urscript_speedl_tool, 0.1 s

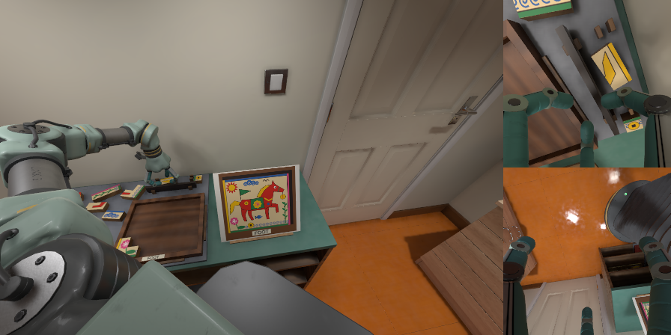R 453 321 -77, 0 100 0, -85 0 52, 142, tips 0 -82 147, 71 41 147, -71 41 147. L -364 574 539, 0 100 -1, -20 1 98, 40, tips 0 28 133, 24 -14 133, -24 -14 133. Base. Camera 1419, 0 68 74, 100 0 0

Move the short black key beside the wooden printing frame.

speedl(in_tool([0.004, -0.001, -0.001, 0.00, 0.00, 0.00]), a=5) # right
rq_move(0) # right
set_thumb([0.000, 0.000, 0.000]) # right
set_index([0.000, 0.000, 0.000]) # right
set_middle([0.000, 0.000, 0.000]) # right
speedl(in_tool([-0.002, 0.005, -0.003, 0.00, 0.00, 0.00]), a=5) # left
rq_move(184) # left
set_thumb([0.000, 0.000, 0.000]) # left
set_index([0.000, 0.000, 0.000]) # left
set_middle([0.000, 0.000, 0.000]) # left
set_base([0.000, 0.000, 0.00])
